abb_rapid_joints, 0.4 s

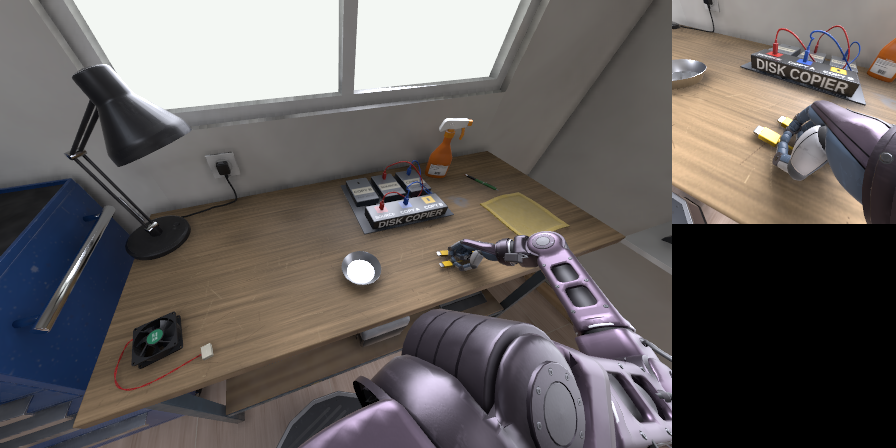R joints -53 39 64 87 107 -69 -26, 185 -520 0, 18 50 -84, 94 -33 0, 0, tips 15 33 90, 17 43 88, 5 38 52, -8 36 47, -18 35 43. Torso joints 601. Base. Head -39 46. Camera 111 -53 523, 54 -43 -72, -62 -78 0
MoveAbsJ [-52.5,39.2,63.9,86.7,106.7,-69.0,-25.9], vmax, fine, tool0;
g_MoveTo 0.0;
Set_thumb [14.8,33.3,89.6];
Set_index [16.6,43.2,88.2];
Set_middle [5.4,37.6,52.5];
Set_ring [-8.5,35.8,47.3];
Set_little [-18.4,35.3,43.0];
Set_torso [600.9];
Set_base [0.0,0.0,0.0];
Set_head [-38.6,45.9];

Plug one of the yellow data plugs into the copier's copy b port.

MoveAbsJ [-55.4,37.5,67.8,89.7,107.5,-70.9,-24.6], vmax, fine, tool0;
g_MoveTo 28.0;
Set_thumb [12.4,10.7,90.7];
Set_index [12.7,68.4,91.1];
Set_middle [5.4,36.6,61.9];
Set_ring [-8.4,34.1,54.6];
Set_little [-17.3,32.4,49.3];
